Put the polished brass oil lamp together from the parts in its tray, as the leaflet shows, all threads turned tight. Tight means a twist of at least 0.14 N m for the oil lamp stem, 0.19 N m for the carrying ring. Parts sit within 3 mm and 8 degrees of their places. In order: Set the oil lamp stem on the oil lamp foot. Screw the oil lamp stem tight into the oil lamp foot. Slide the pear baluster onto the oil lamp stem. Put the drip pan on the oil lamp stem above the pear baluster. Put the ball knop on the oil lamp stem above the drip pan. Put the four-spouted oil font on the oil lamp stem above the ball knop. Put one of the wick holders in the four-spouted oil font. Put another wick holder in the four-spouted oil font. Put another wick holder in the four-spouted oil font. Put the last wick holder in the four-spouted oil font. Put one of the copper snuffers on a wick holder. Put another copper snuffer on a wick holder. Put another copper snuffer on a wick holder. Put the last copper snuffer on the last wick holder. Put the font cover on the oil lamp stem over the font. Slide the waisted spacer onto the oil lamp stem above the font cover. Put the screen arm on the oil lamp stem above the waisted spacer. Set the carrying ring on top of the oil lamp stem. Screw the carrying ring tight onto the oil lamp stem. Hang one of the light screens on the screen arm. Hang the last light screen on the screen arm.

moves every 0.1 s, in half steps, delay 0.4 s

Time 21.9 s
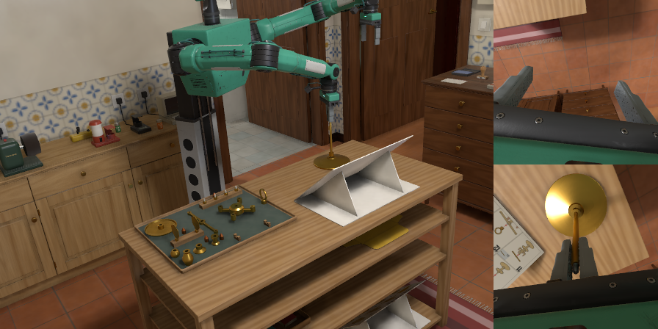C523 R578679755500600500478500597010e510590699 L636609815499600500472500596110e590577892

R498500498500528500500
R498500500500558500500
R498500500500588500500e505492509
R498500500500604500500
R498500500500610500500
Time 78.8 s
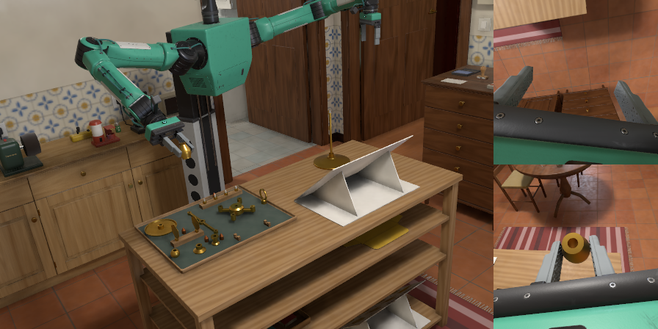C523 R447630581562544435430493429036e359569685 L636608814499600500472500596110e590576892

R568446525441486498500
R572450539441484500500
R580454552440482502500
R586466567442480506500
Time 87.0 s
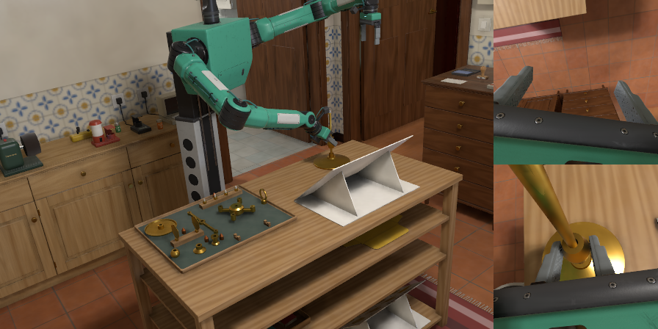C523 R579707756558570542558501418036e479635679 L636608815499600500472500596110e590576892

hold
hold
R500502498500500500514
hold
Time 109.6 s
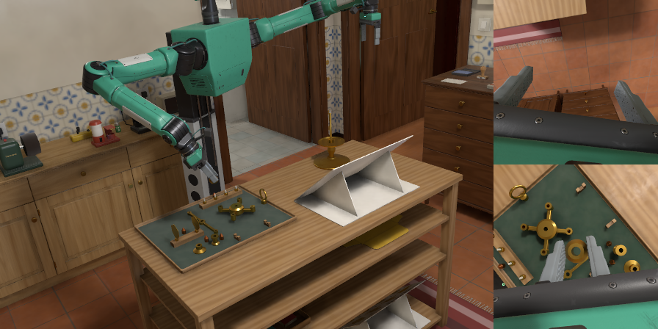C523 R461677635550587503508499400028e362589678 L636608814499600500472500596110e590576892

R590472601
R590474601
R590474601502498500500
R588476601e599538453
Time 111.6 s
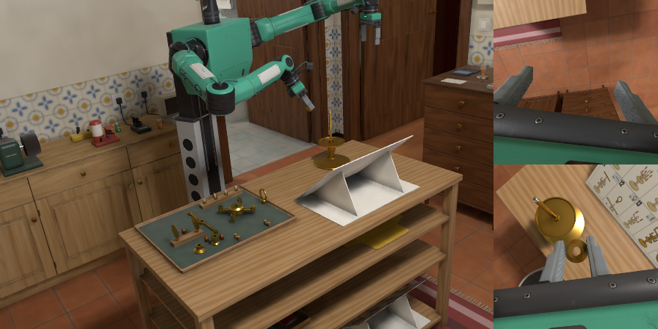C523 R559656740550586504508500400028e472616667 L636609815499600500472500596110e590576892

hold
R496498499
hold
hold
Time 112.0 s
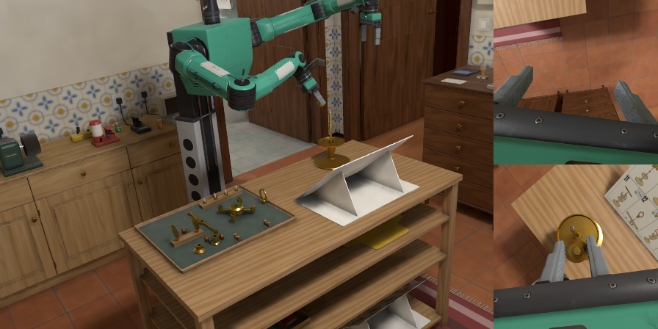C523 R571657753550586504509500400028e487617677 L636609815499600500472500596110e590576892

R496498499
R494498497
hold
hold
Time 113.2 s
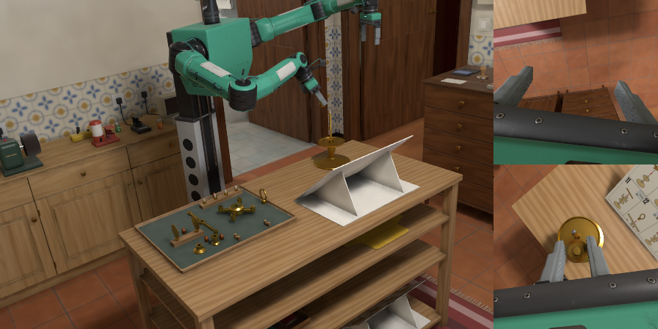C523 R573658754551586504509500400028e488618678 L636608815499600500472500596110e590576892

R498522498
R496522501
R496522501
R498526500
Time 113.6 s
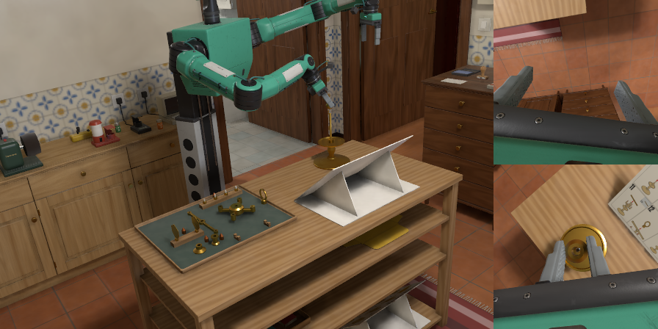C523 R580662755550586504508500400028e492619682 L636609815499600500472500596110e590576892

R498540498
R496556499
R496566499
R498568498e493530509
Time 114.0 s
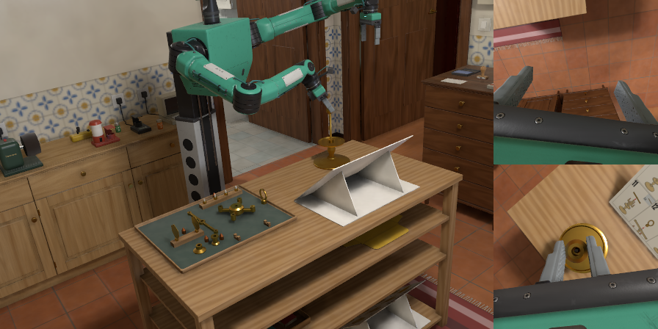C523 R580667755550586504508500400028e491622682 L636609815499600500472500596110e590576892

R498570500
R496568499
R496560499
R496548499
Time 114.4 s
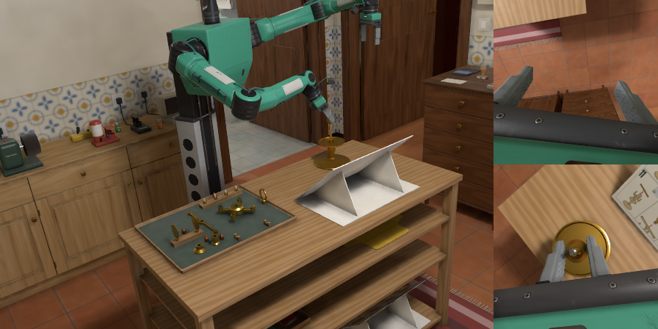C523 R580680755550586504508500400028e489628684 L636609815499600500472500596110e590576892

R498532498
R498516498
hold
R496502499
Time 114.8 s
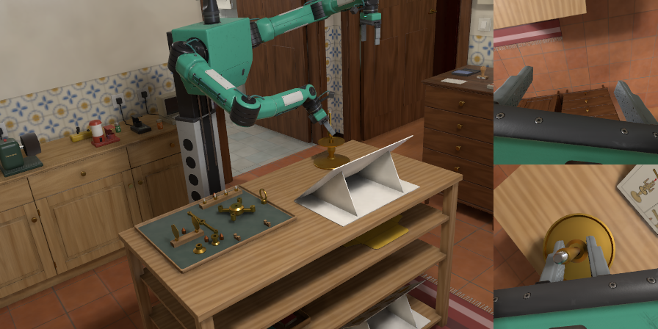C523 R580694755550586504508500400028e488635686 L636609815499600500472500596110e590576892

hold
hold
R498502498498500500540
R498502498498500500540
R496502499500500502540
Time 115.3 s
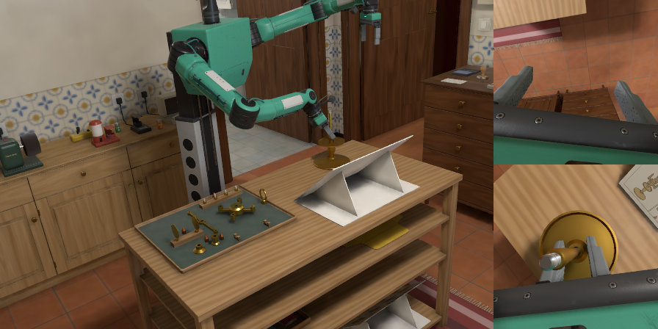C523 R580697755551586504508500400028e487638687 L636609815499600500472500596110e590576892

R496500501500500500521
R498498500500500500500
hold
R494486499
R488470500
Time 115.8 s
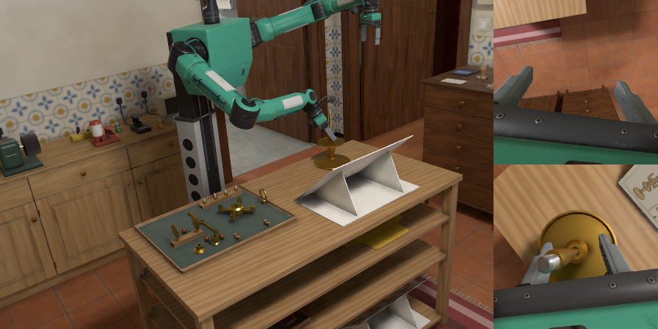C523 R580698755550586504508499400068e487638687 L636609815499600500472500596110e590576892

R481456494
R472454486500498498500e486474472
R453460466499494496500e461472453
R428472441501492496500e427476435
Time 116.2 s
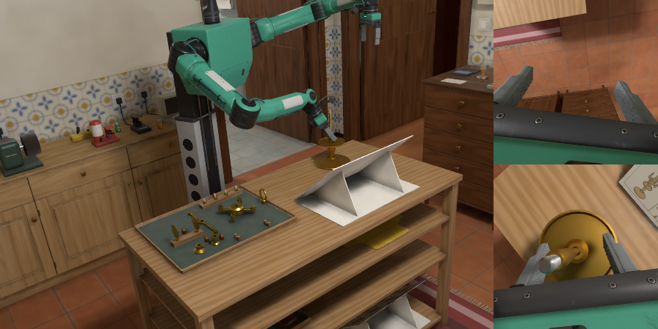C523 R579697755550586504508499400070e487637687 L636609815499600500472500596110e590576892

R411480421501490496500
R401490410501488496500
R399498407501488494500e364472431
R399502409501486494500e359466442
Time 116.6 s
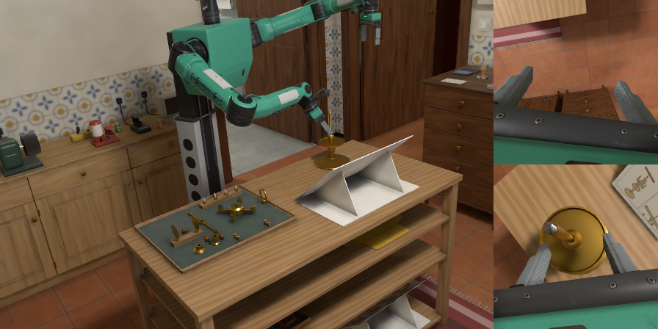C523 R574689752551586504510499400070e483633680 L636609815499600500472500596110e590576892

R401504408501486494500e356460453
R401508408503486494500e354456465
R401508406503484494500e356450479
R401510406501484494500e361446490
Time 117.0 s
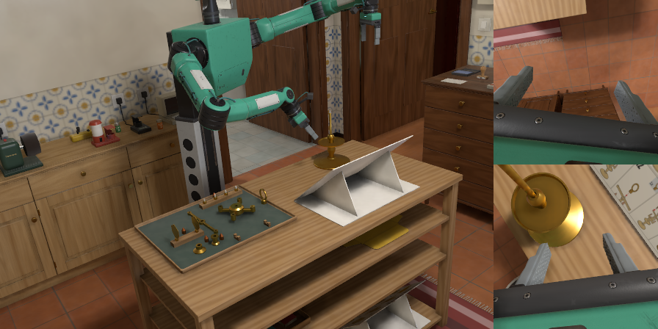C523 R554686733554584509518499402070e457627665 L636608815499600500472500596110e590576892

R401512408503484494500e373444501
R403514410503486494500e384448509
R407514411503486494500e399452516
R410516415501486494500
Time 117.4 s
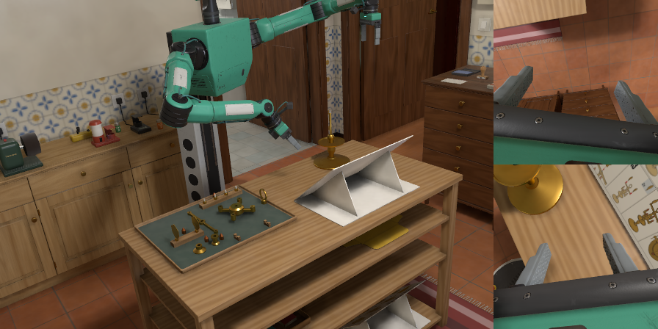C523 R533688714557581517528500404070e426618657 L636608815499600500472500596110e590576892

R415518421501486494500
R415520421503486494500
R412522419503486496500
R410528415503486496500
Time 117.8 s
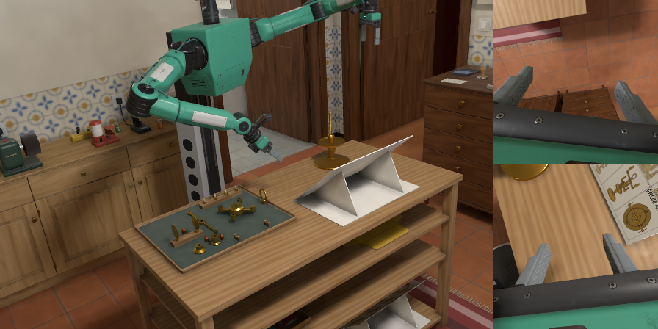C523 R512691694558578525539500408070e399607659 L636608815499600500472500596110e590576892

R408534415501486494500
R415542421501488494500
R426550429501490496500
R449550454502492498500
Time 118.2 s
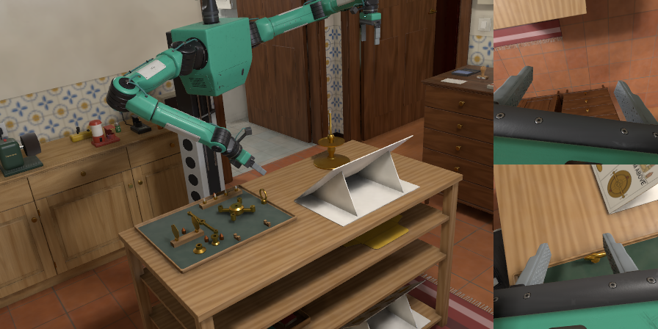C523 R494695676559575532547500412070e384602664 L636608814499600500472500596110e590576892

R473544477502494498500
R489526493
hold
R501498504498500500500
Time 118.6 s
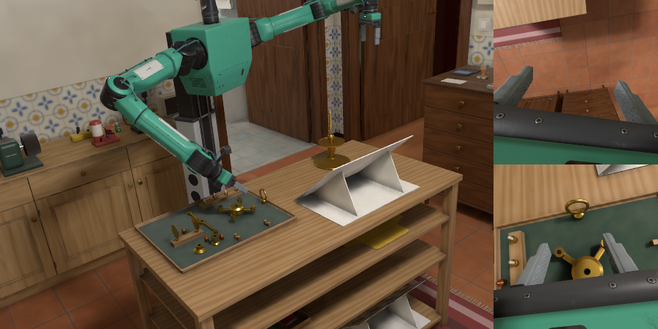C523 R476704659558572538555500416070e380602666 L636608814499600500472500596110e590576892

hold
R500498502
hold
hold
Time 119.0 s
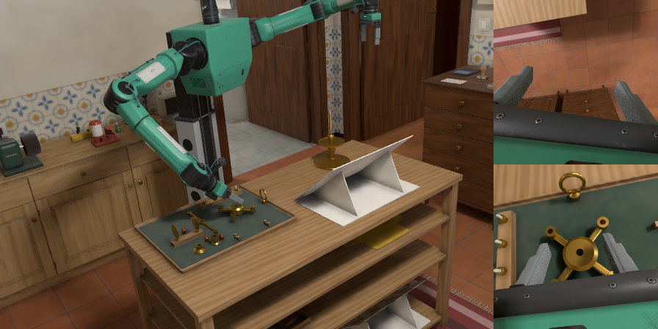C523 R472711656558571540557500418070e382605665 L636608814499600500472500596110e590576892

R500498502
R502498502
hold
R500498502
hold
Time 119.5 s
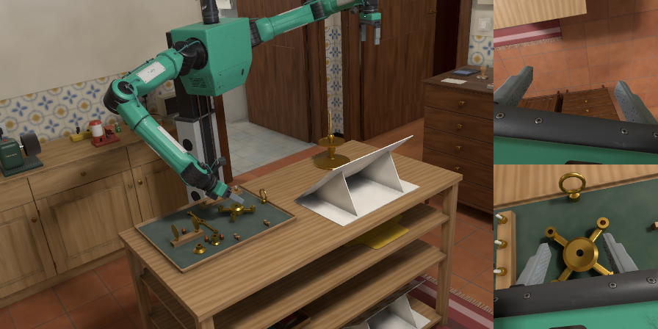C523 R472711656558571540557500418070e382605665 L636608814499600500472500596110e590576892

hold
R498520502
R498542500
R498552500e531528490
R500546500e531526490
R500526500
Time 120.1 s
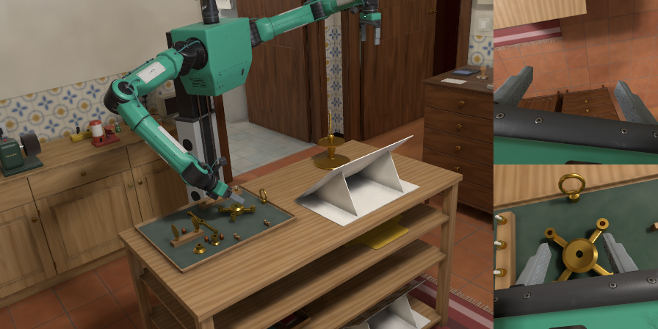C523 R473711656558571540557500418070e383605665 L636608814499600500472500596110e590576892

hold
R496498503500500500500
hold
R498498502500500500460
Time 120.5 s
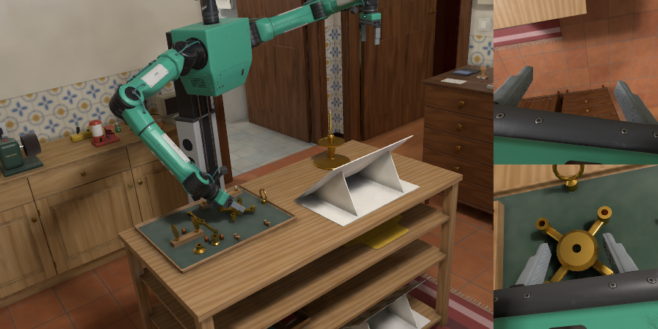C523 R473720656558571540557500418070e388610663 L636609814499600500472500596110e590576892

R500498502500500500460
R500498502500500500460
R498498502500500500490
R498494502500500500490
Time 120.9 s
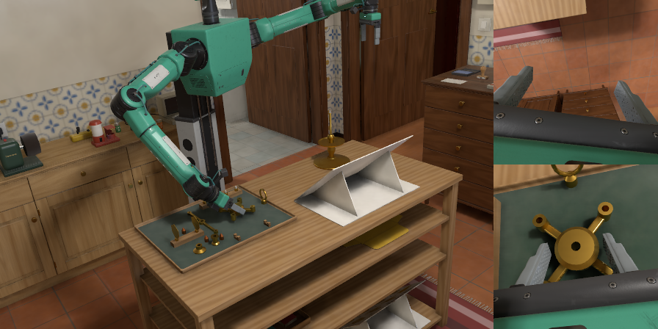C523 R472721656558571540557500418070e388611663 L636608814499600500472500596110e590576892

R501472504500498500490
R505442505500496500500
R516410516500490498500
R530388530500486498500
R551384548500484500500
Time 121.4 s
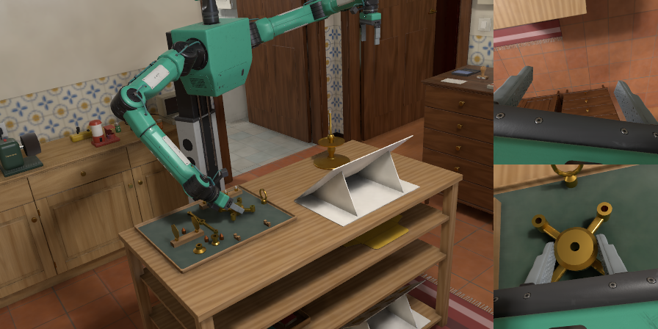C523 R472721656558571541557500418054e388611663 L636608814499600500472500596110e590576892

R567392560500482500500
R578404568500480498500
R584414573502478498500
R589422577502478500500e557502474
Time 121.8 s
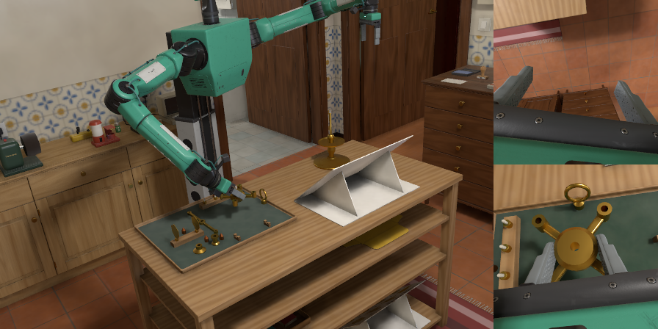C523 R476705659555571544562500422054e383604665 L636608814499600500472500596110e590576892

R591428579500478500500e571506472
R594432582500478498500e583506471
R594440584500478498500e593508471
R596440582500478498500
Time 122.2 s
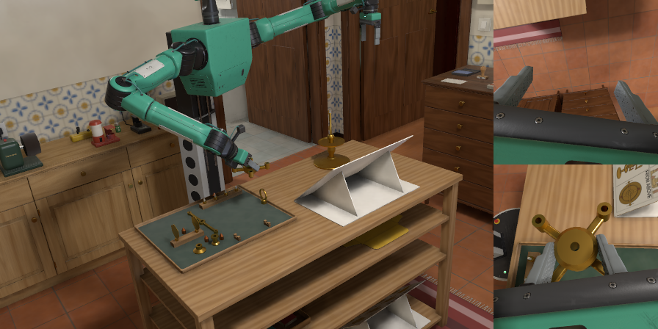C523 R492685672548571551573500431054e385602664 L636608814499600500472500596110e590576892

R596444584500476500500
R598450584502478500500
R598452586502478500500
R600454585500478498500e635498502
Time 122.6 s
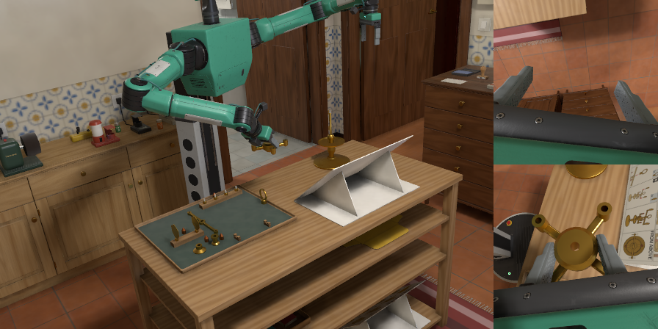C523 R512672689540571558583500444054e401603658 L636609814499600500472500596110e590577892

R600458585500480498500e639490512
R598464584500482498500
R598468584500482500500
R598474582500482500500
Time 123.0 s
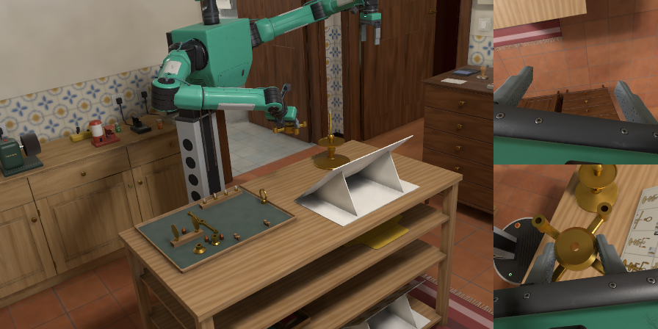C523 R533661706529571565591501459054e427604654 L636608814499600500472500596110e590577892

R591482577500486498500
R568496559500490498500
R545502538500494498500
R520502515e533500518
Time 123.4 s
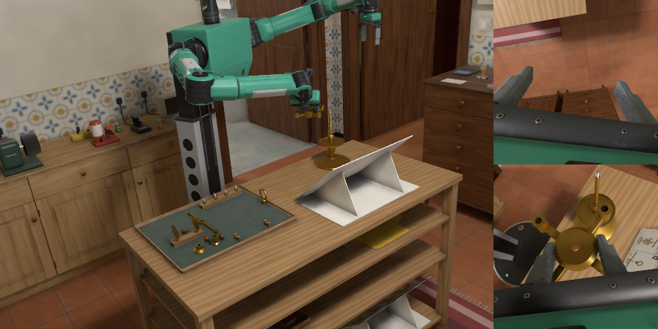C523 R555654724519571568596500473054e456603659 L636609815499600500472500596110e590576893

hold
hold
hold
R496498501
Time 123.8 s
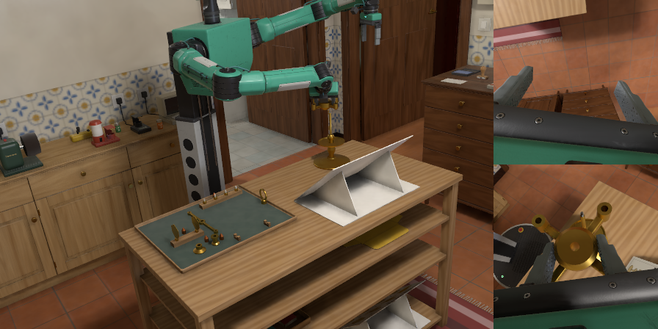C523 R571653738513571569598500481054e476604667 L636609815499600500472500596110e590576893

hold
R500498512
R506496531502498500500
R512498547
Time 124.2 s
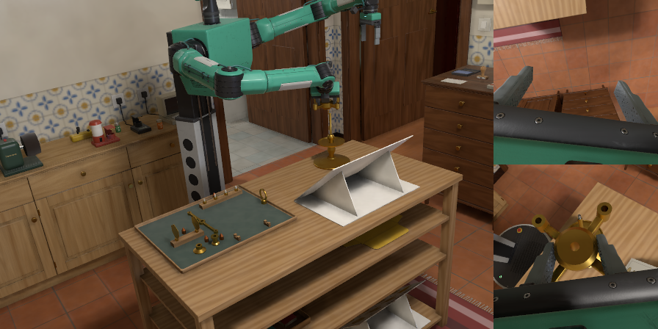C523 R572653738513571569598500481054e477603668 L636608815499600500472500596110e590577893

R515500554
R513506553
R510508547
R507512537502498500500
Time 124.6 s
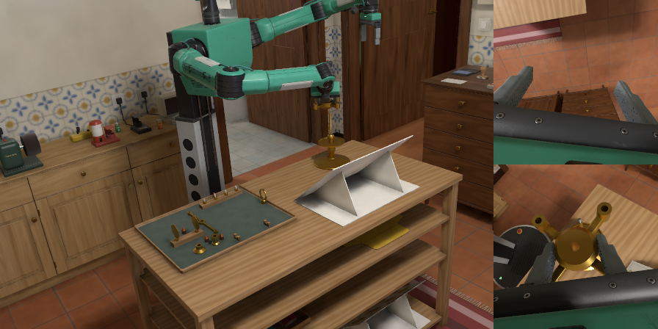C523 R573654741513571569598500482054e479604669 L636609815499600500472500596110e590577893

R506516527
R502522518
R499522508
R496522503
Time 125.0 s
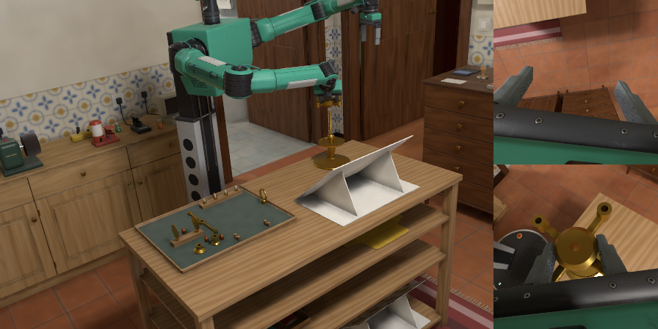C523 R577655752512571570598500482054e486605674 L636609815499600500472500596110e590577893

R496520499
R496522499
R498524498
R498534500
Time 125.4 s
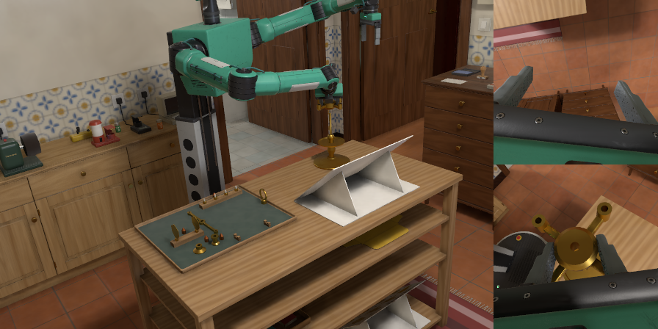C523 R578660757512570570599500483054e488608676 L636609815499600500472500596110e590577892

R498550500e506526511
R496566499e508532515
R496570499e506542517
R496566499e506540517
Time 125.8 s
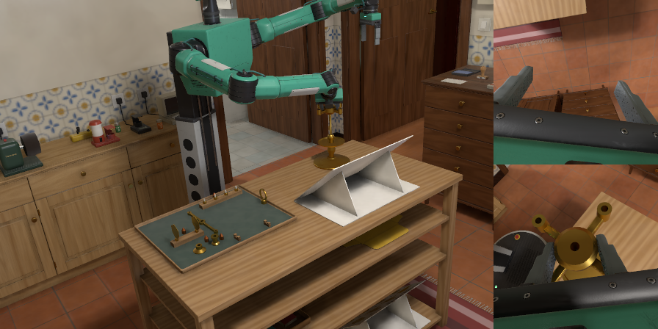C523 R578666757512570570599500483054e489611677 L636609815499600500472500596110e590577893

R496554499e504536516
R498538498
R496524501
R498510498
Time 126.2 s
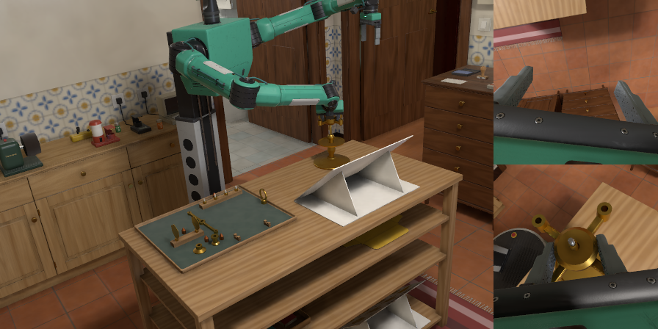C523 R578679757512570570599500483054e489618679 L636609815499600500472500596110e590576893

hold
hold
hold
R496502501500500500516
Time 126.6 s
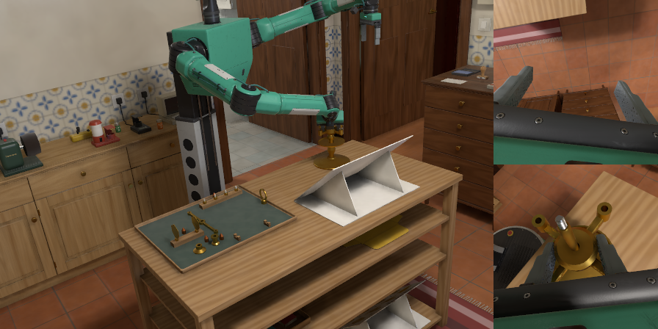C523 R578689757512570570599500483054e489623681 L636609815499600500472500596110e590576893

hold
hold
R498496500
R498494498
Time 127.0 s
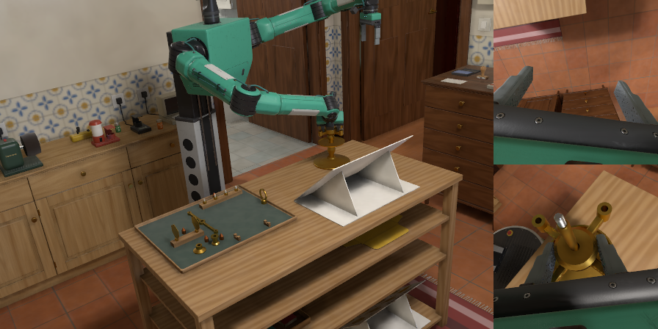C523 R578689757512570570599500483054e489624681 L636609815499600500472500596110e590576893

R495478493
R492462483
R480456474496500501500
R463458467492500501500
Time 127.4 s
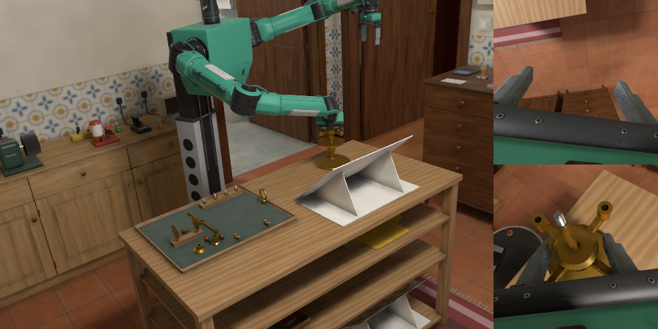C523 R578690757512570570599500483070e489624682 L636609815499600500472500596110e590576893

R431472453488500502500
R401484441484500502500
R380498433480500503500e417450440
R372506432476500505500
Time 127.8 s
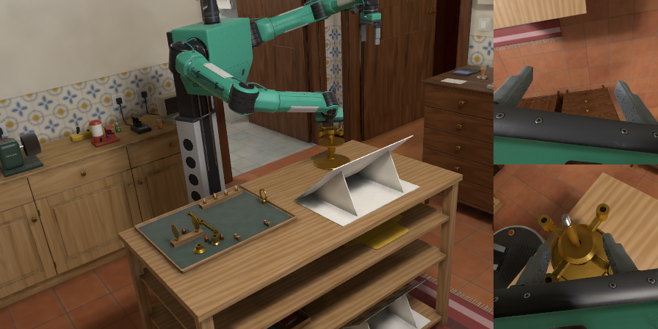C523 R576684754512571570599500483070e487620678 L636609815499600500472500596110e590576893

R370514433474500505500
R370520435473498506500
R370522433473498508500
R370524433473500508500e408468474
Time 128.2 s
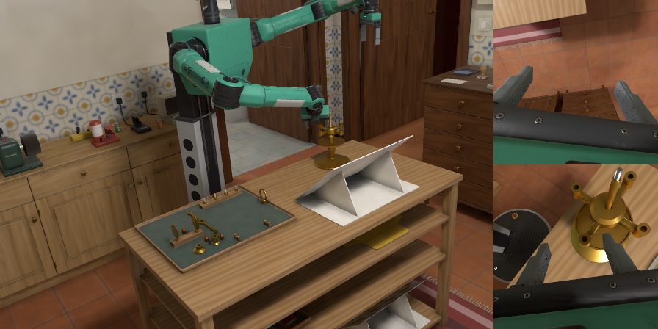C523 R558680742511579561598499483070e472610666 L636609815499600500472500596110e590576893

R370528435473500506500e407472480
R370530435471500506500e405482486
R372534436471500506500e406490492
R372540436473500508500e401500497
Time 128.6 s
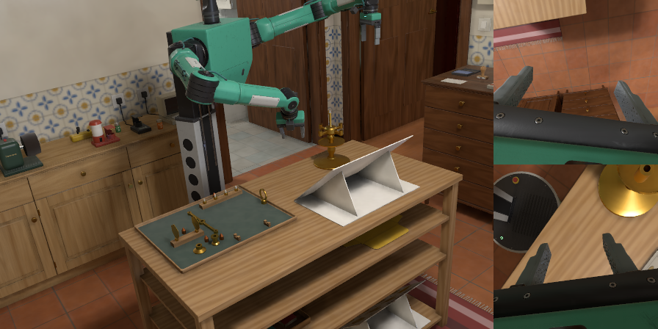C523 R531684728508589545599499483070e452601657 L636609815499600500472500596110e590576893

R374542436474500505500e402502505
R377550440474500505500e394516510
R390560446476500505500e403532515
R405568452480500505500e429528515
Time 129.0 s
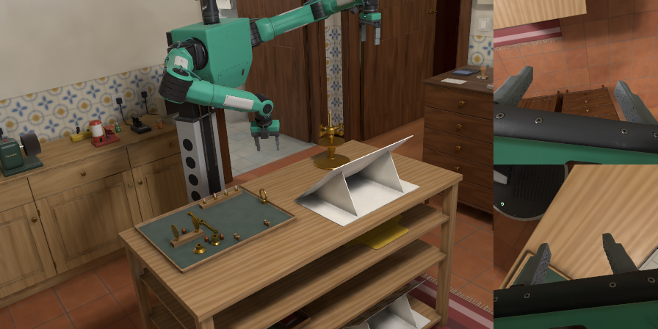C523 R504690714505597526598499483070e430597654 L636609815499600500472500596110e590577892

R435564468484500504500e469522508
R467552482488500504500e492526503
R489530493
hold
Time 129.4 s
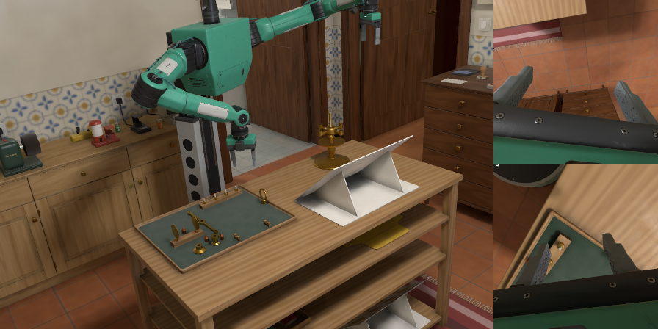C523 R479700702502600508598499483070e407600656 L636608815499600500472500596110e590576892

hold
hold
hold
hold
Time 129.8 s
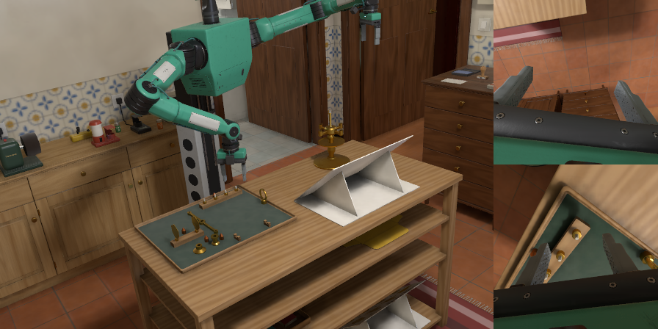C523 R470711697500600500598500483070e403605658 L636608814499600500472500596110e590576892

R498500500
hold
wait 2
R498520498
R497540496500502498500
